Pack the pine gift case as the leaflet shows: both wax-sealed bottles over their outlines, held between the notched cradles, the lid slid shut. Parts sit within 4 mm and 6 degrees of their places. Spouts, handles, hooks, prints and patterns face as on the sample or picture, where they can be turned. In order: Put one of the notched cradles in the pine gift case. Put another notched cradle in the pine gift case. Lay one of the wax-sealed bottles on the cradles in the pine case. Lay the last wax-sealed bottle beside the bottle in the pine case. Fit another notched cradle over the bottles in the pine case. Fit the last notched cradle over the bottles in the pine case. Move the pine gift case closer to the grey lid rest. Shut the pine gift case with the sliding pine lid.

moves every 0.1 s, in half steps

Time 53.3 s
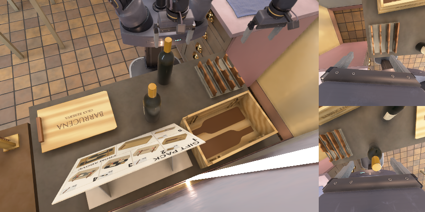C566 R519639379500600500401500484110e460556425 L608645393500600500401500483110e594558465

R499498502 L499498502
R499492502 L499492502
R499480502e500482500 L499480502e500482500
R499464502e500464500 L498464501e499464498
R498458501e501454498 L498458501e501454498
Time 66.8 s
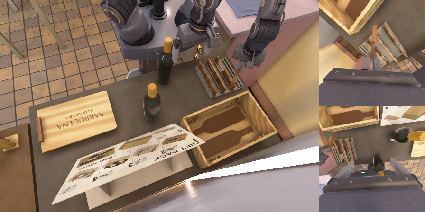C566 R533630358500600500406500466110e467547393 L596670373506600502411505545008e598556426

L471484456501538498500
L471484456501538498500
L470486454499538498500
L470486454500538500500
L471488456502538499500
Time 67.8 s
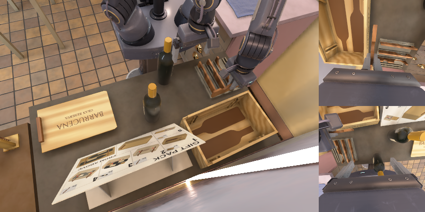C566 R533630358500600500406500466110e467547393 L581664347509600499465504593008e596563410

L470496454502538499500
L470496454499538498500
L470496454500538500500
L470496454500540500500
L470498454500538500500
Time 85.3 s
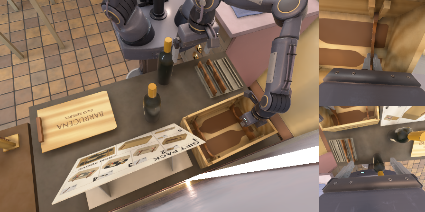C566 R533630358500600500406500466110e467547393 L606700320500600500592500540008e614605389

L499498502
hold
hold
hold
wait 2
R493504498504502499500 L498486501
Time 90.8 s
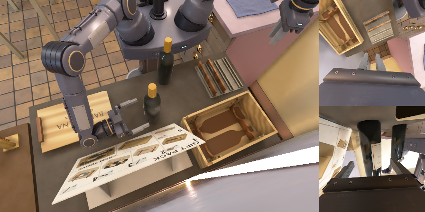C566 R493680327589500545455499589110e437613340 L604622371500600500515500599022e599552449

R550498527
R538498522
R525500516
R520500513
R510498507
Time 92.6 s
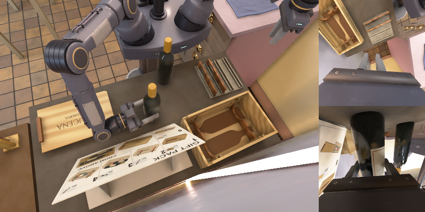C566 R503680332589500545455499589070e440610340 L604622371500600500515500599022e599552449

R501498502
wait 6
R501494502
R501488502
R501480502
R501472502
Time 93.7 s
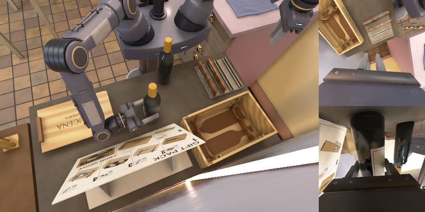C566 R503680332589501545455499590070e440609340 L604622371500600500515500599022e598552449

R501472502
R501470502
hold
R501488502499500496500
hold
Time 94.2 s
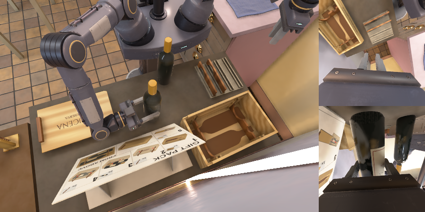C566 R503675332589501545455500589070e440605341 L604622371500600500515500599022e598552449

R501494502501500498500
hold
hold
R501486504498500501500
R503474503497500505500
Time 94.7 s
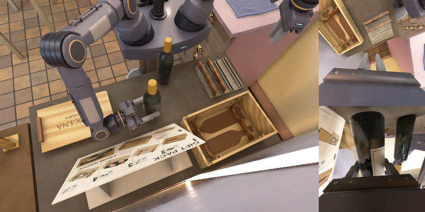C566 R503674332590502545455500590070e440605341 L604622371500600500515500599022e598552449

R511456501493502512500
R521442500487502520500
R541430499483502528500
R560424499482502530500
R574428497482504530500
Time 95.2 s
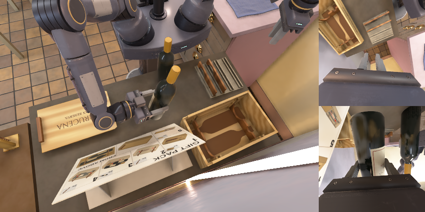C566 R513659331587528541457501590070e446582350 L604622371500600500515500599022e598552449

R584432495482504530500
R592440494482504530500
R594450494482504530500
R599456490480504531500
R601464488480504531500
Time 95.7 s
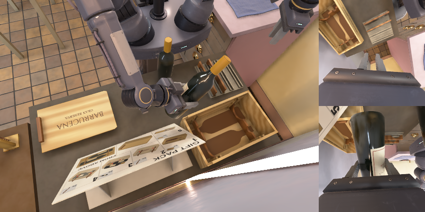C566 R535648329576557531459504591070e460564363 L604622371500600500515500599022e598552449

R599474484480504531500
R592486480482504530500e592490517
R590496472480504531500e603502512
R582506468480504531500e604514507
R576516461480504531500e607526502
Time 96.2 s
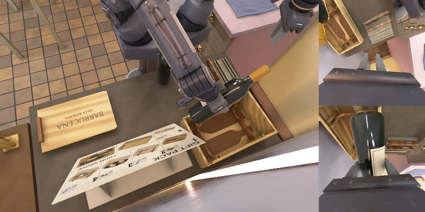C566 R562647322553584515461508592070e484562368 L604622371500600500515500599022e598552449

R568524453480504531500e610540499
R557534444480504531500e607554494
R548542434478504533500e605572488
R536548429478504533500e595584483
R525552426480504531500e586598479
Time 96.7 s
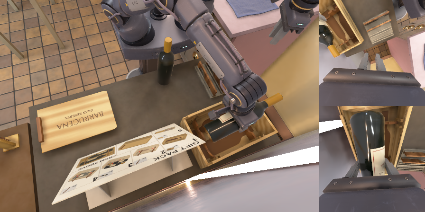C566 R577659307524597497461513591070e512577368 L605622371500600500515500599022e598552449

R511548438481504528500e569592480
R501542454482504524500e552580485
R497528474486502517500e533554492
R492514488493502510500e519530494
Re509514495
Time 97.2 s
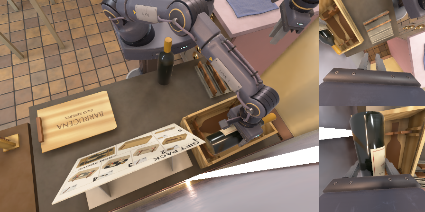C566 R578669298507599486461516591070e524594366 L605622371500600499515501599022e598552449

R496492499496500501500
hold
hold
R496490501500500500500
hold
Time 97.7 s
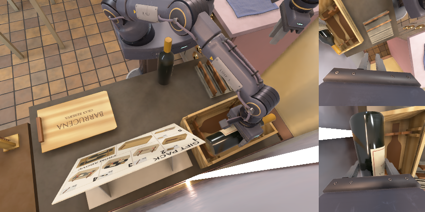C566 R578669297507599485461517590070e525594366 L605622371500600500515500599022e598552449

R495498504
R495510504500500500500
R495526504
R494544502
R494556502
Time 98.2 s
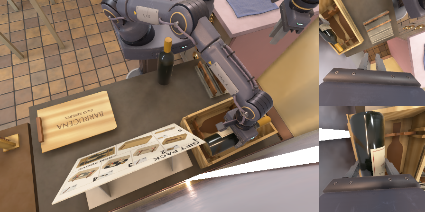C566 R577678298506599485461516591070e526596365 L605622371500600500515500599022e598552449

R495560504
R497558503500500500500
R497556503
R498542501
R498526501
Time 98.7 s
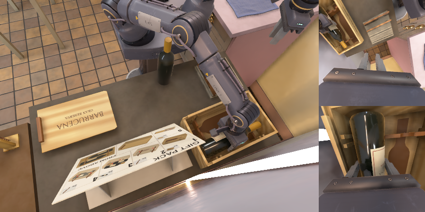C566 R577694298506599485461516591070e528605363 L605622371500600500515500599022e598552449

R497514503
R497510503
R497508503
R498502501
R497500503
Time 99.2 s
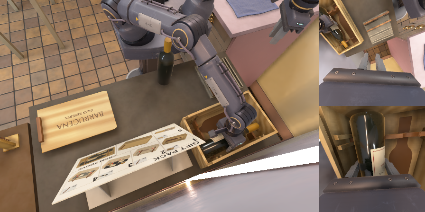C566 R577697298506599485461516591070e528608363 L605622371500600500515500599022e598551449

hold
hold
R496502501500500500510
R496500501502500499509
R496498501
hold
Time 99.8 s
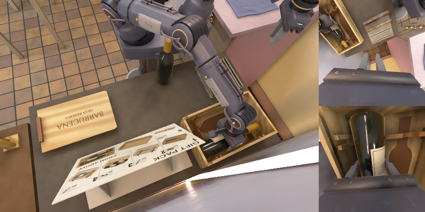C566 R577697298506599486461516591071e528608362 L605622371500600500515500599022e598552449

hold
hold
R499498502
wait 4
R494498502
hold
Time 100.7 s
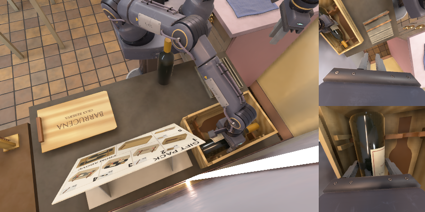C566 R577698298506599486461515591079e528608362 L605622371500600500515500599022e598552449

hold
hold
R497486503 L498498501500500500540
R497472505 L496498501500500500540
R498452509 L494500502501496498540
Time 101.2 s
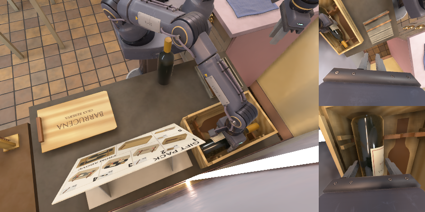C566 R577694298506599486461515591079e527606363 L605622371500600500515500599022e599552449

R495436512 L492502502505492496540
R493414512 L487508504511486495540
R488402516 L480516504515480494540
R467398522502498501500 L472524504517472493540
R442410529507498504500 L466528506519470493537
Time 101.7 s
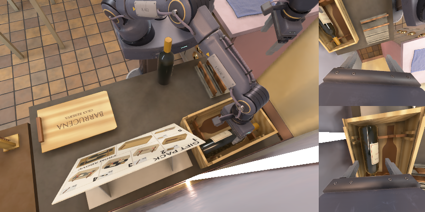C566 R572671303506599487460514590079e524589368 L600626372504599512496488599094e600553443

R422418533507500504500 L458532506523468491500
R412434536507500504500 L456534506523468491500
R406438535507500502500 L454538505521468492500
R404440534505500503500 L451540504520468490500
R401444533505500503500 L451540504520468490500
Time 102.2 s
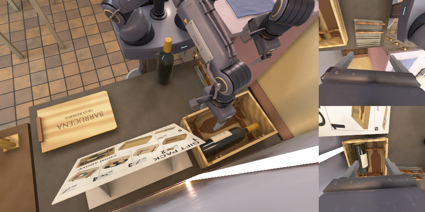C566 R549654311504600492460509591079e509567376 L589636373505594532467471590110e601557428

R401446533505500503500 L449540504521468492500
R399446533505500503500 L447542505521468492500
R401448531505500503500 L449542502521470492500
R399446531505500503500 L449542502523468491500
R399448531505500503500 L449540504523468491500
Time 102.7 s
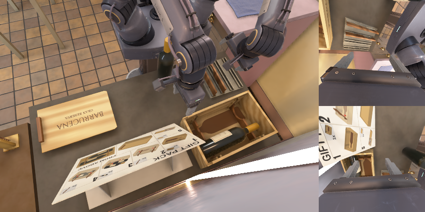C566 R524640319502600496459504591079e489553385 L576647373500586551441459569110e599563412

R400450529503500503500 L449538504521468492500
R396448528503500503500 L449538502521468492500
R400450529 L452534501521468492500
R401450526502500501500 L452534501521468492500
R409452524502502501500 L455532503521468492500
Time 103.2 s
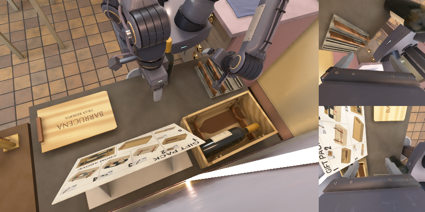C566 R497627326501600498459502591079e468546395 L563657373489575566421453540110e595572398

R421458521503502503500 L456528500521470492500
R444470516 L458526500521468492500
R465480510502500501500 L460526499521468492500
R485490504 L465524500521470492500
L466522499523468491500
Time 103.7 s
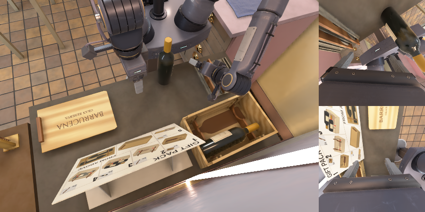C566 R486621328500600500460500592079e457546400 L552664373475562574411455507110e592581388

L466518497523468491500
L468516497521468492500
L468514497521470492500
L468516497523468491500
L470514496523468491500
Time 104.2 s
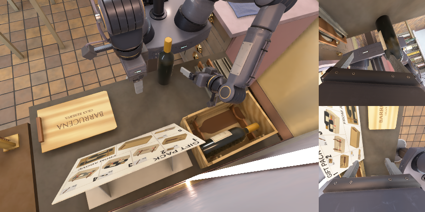C566 R486622328500600500460500592079e457546400 L544669371457549576411465472110e590588383

L472512496521470492500
L474512497521470492500
L474512497523468491500e512524492
L474510497523468491500
L474510497523468493500
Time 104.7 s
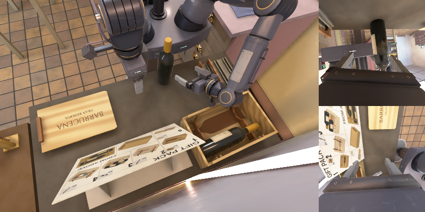C566 R487621328500600500460500592079e457546400 L537672370440538570421481442110e592594380

L475510499523468491500
L477508500523470491500
L482506501519474493500
L485506500517476495500
L490502503512482497500
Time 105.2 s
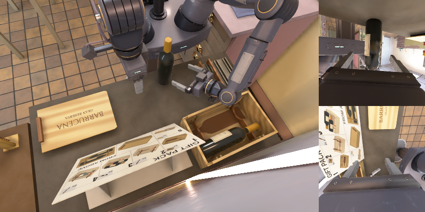C566 R487622328500600500460500592079e457546400 L532674369426530560437498423110e594596380

L495500504507488496500
L497498503
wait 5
R501498504
hold
R501498504
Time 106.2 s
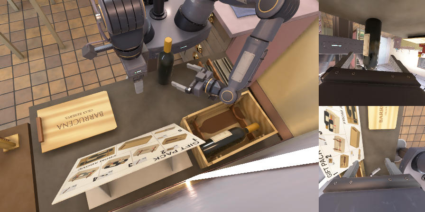C566 R487621328500600500460500592079e457546400 L531674369424530558439500420110e594595381

hold
hold
L492502509
L482506518
L465512531
L451518541
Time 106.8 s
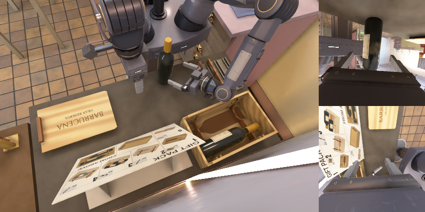C566 R487621328500600500460500592079e457546400 L526676373424530558439500420110e594595380

L445520547
L448518544
L458514535
L471510523
L480508518
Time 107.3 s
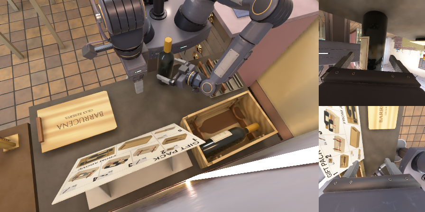C566 R487621328500600500460500592079e457546400 L515680382424530558439500420110e590597378

L485506515
L492502509
hold
hold
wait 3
L500500500
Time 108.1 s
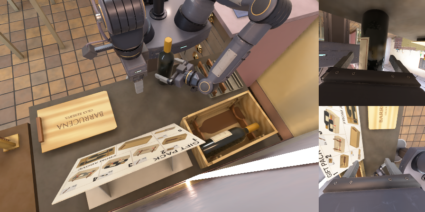C566 R487621328500600500460500592079e457546400 L513681383424530558439500420110e589597378

hold
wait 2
L501498502501500502460
L501498502501500502460
L501500502500500500460
hold
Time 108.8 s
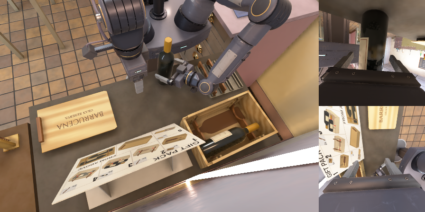C566 R487621328500600500460500592079e457546400 L513681383424529558439500420110e589598378

hold
L501498504500500500460
L501498502500500500460
L501498502500500500460
L501498502500500500490
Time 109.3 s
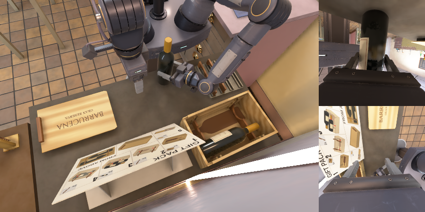C566 R487621328500600500460500592079e457546400 L513681383424530558439500421071e589598378

L501498502500500500490
L501498502500500500490
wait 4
L501492502
L501486502
L499478502
R501498504 L499472502
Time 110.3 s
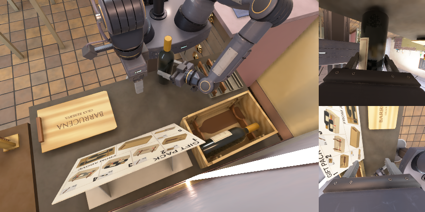C566 R487621328500600500460500592079e457546400 L513679383424530558439500420071e589596378

L501470502
L502476501
L501486502
hold
L501494502501500502500
hold
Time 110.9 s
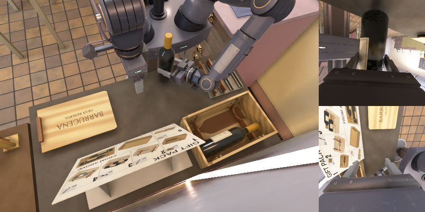C566 R487621328500600500460500592079e457546400 L513676383424530558439500421071e589593380

hold
L501496502
L501494502
L501488502501498498500
L504480499500496492500
L507478494497492484500
L515476487497490476500
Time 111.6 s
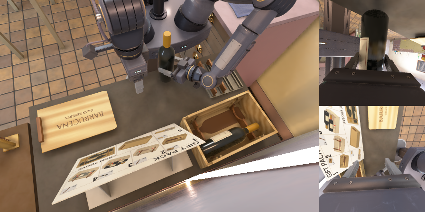C566 R487621328500600500460500592079e457546400 L514673382425535555442503419071e589588382

L526472482498486471500
L536468475497486470500
L546466470497486468500
L552464464497484468500
L555462461497484468500
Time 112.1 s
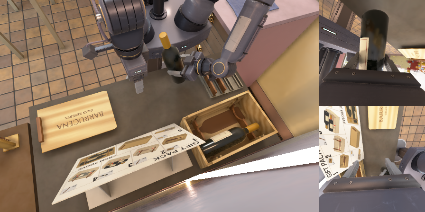C566 R487621328500600500460500592079e457546400 L524666375432558544457517412071e585571394

L557462461497484468500
L561462459497484468500
L565464458497484468500
L566466456497486468500
L568466453497486468500
